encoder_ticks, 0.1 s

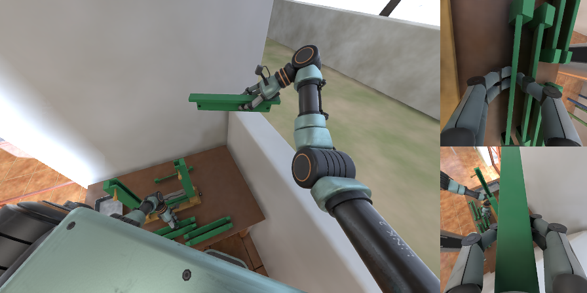R joints 68 -16 50 45 -108 21, 620 88 648, -15 73 -66, 98 21 1, 14, tips 0 -15 145, 12 16 146, -12 16 146. L joints 2 19 37 49 -66 8, 245 332 14, -20 -42 -88, -69 -58 43, 3, tips 0 11 145, 12 -9 146, -12 -10 147. Torso joints 937. Base. Head 17 50. Camera 128 24 979, 61 19 -77, 29 -96 0
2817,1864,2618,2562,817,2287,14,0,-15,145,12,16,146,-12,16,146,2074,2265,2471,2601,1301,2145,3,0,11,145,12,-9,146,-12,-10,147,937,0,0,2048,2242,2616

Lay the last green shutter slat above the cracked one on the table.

2817,1864,2619,2563,816,2288,0,0,5,136,12,-1,139,-12,2,141,2078,2264,2461,2602,1304,2139,5,0,12,145,12,-11,146,-12,-12,147,937,0,0,2048,2241,2616
